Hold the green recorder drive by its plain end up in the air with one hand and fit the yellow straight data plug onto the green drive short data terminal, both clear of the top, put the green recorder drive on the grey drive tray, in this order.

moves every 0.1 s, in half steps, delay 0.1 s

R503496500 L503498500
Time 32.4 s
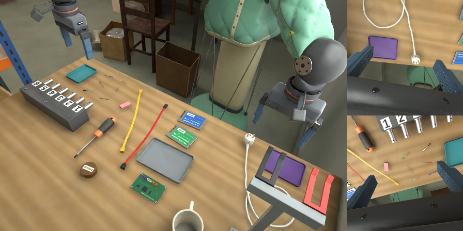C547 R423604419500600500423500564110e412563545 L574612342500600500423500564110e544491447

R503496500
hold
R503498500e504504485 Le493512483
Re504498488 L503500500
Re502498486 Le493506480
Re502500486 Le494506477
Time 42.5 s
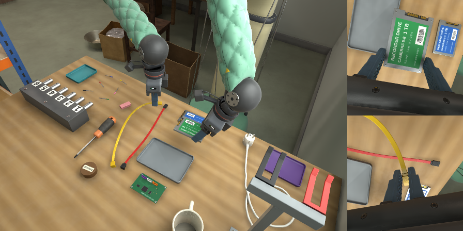C547 R490642396500600501508499600013e440562512 L527639364464591520548500588069e524490431

R551486433498562501500e569518430 L501496502
R556490444498544501500e566514437
R547494462500524500500e553510451
R535496480
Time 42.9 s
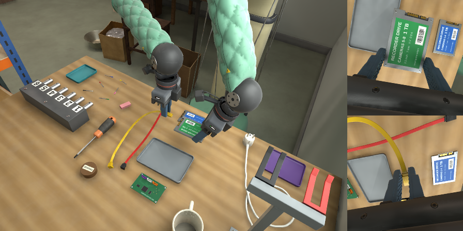C547 R501640383500600501547500588013e452565500 L527639363464591520548500587069e524490431

R517496493
hold
hold
hold
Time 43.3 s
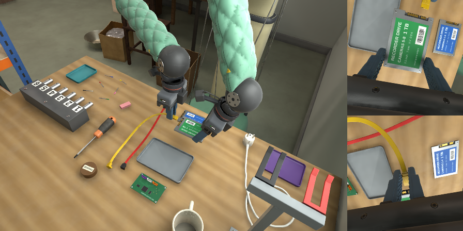C547 R504640381500600501548499588013e455566496 L527639363464591520548500588069e524490431

hold
hold
hold
hold
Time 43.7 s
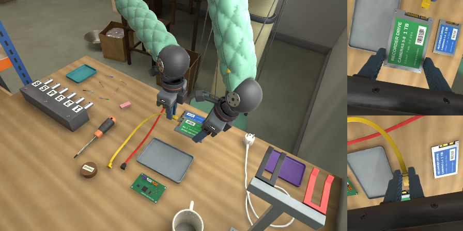C547 R504640381500600501548499588013e455566496 L528639363464591520548500588069e524490431

R497496507 L497494507
hold
hold
L501496502
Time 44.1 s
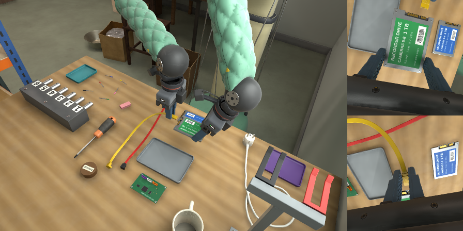C547 R503640381500600501548499588013e455566497 L527639364464591520548500588069e524490432

hold
R506496501
R510494498498500501500
R515494497
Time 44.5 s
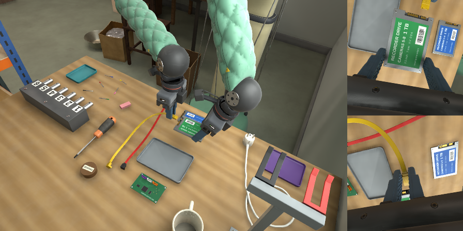C547 R504640381500600501548499588013e455566497 L527639364464591520548500587069e524490432

R515494497
R510496498
R508496497
R509498499
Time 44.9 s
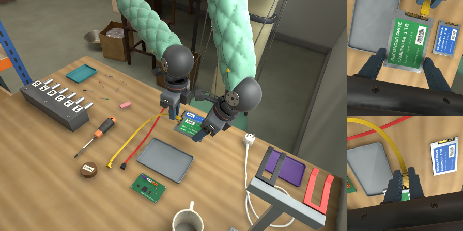C547 R506639380500600500548500588013e456566495 L527639364464591520548500587069e524490432

R510498498499500498500
R514498495498500497500
R515496494
R518496495498500497500
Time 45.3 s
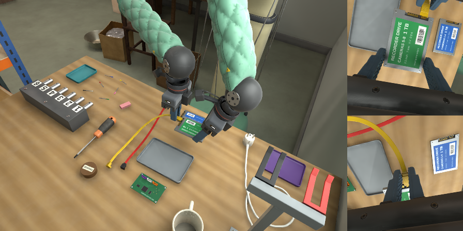C547 R508640379500600500548500588013e457566495 L528639363465592519548500587069e524490432

R520496493497500495500
R520496493
R515496494495500493500
R509496499497500495500
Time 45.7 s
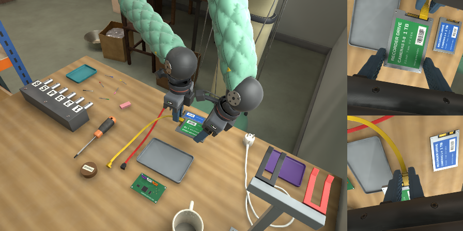C547 R510640378501600499549500587013e459567494 L529639363466592519549500587069e524490432

R498494504500500500500
R493492507501500504500e505490489
R491492508501500504500
R493494507502500503500
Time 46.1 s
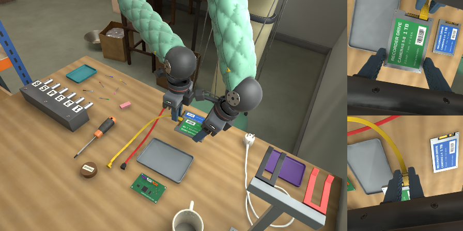C547 R508640379500600500549500587013e458566494 L527639364464591520548500587069e524490432

R495496506
hold
hold
R498496504
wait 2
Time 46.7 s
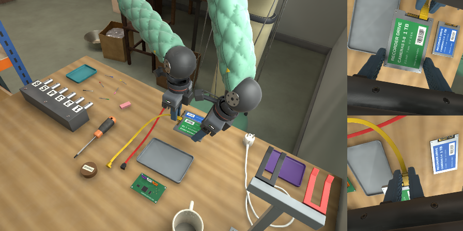C547 R508639379499600501549500587013e458566494 L527639364464591520548500587069e524490431

R501496502
R503496500500500500515
hold
hold
hold
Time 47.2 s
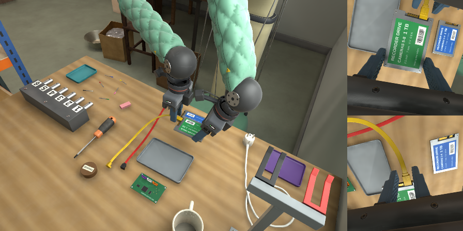C547 R508639379499600501549500587028e458566494 L527639364464591520548500588069e524490431

R500494503 L500496503
R500482503
R498466504 L498496501
R483452514 L490500492
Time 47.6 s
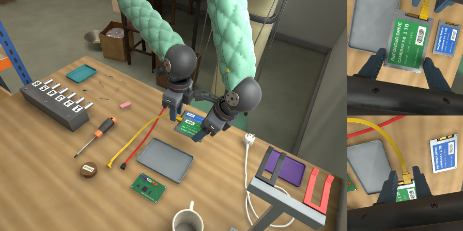C547 R508637379499600501549500587028e458565494 L527639364464591520548500588069e524490432

R462444526500500500540 L480504482
R437442539500500500540e452474533 L467508467
R424450545500500500540e446474542 L454512454500498503500
R421456548502500499540e450480544 L446518447
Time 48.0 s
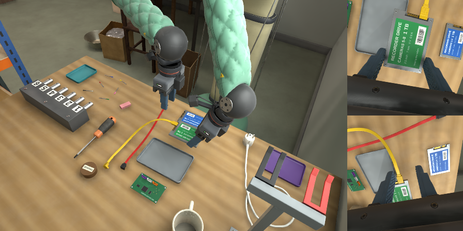C547 R499627385499600500549500587049e450561499 L522641358464591520548500588069e524493430

R432462542502500499520e461486539 L449522448
R447468532e472488529 L458534454498498501500e513584476
R467478523e486492515 L468544464e503602491
R486488512 L481544484e504592492
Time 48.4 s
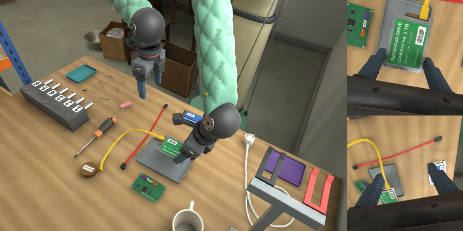C547 R485620392500600501549500587080e439556509 L512648347464591520547500588069e527503426

L495532496e509564489
L503516500
hold
L501496502
